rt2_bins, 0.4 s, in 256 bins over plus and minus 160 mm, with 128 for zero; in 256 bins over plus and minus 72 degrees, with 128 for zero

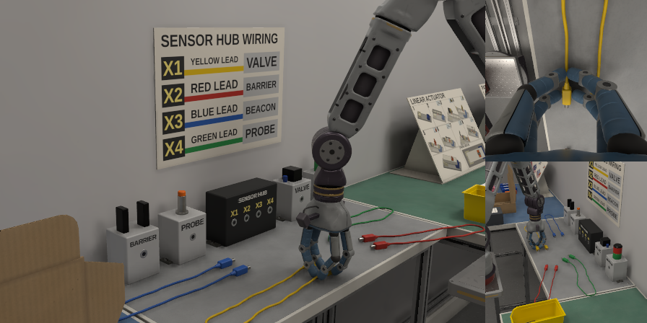R 604 280 20, -1 1 -100, 100 3 0, 0, tips 18 -6 148, 18 9 148, -18 16 146, -18 -15 147. Camera -12 1177 513, 67 -70 -24, -72 -69 1

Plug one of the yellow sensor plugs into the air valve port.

0 138 114 166 128 128 140 255 128 142 120 128 109 115 128 107 118 128 150 117
